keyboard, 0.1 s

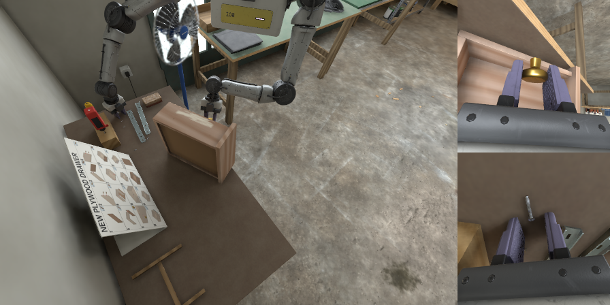R -562 908 805, 0 100 0, 57 0 82, 30. L -54 815 701, -10 87 -49, 98 0 -19, 29. Base. Camera 1700, 4 85 53, 100 -5 0

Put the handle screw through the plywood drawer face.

R> x30 L> x29
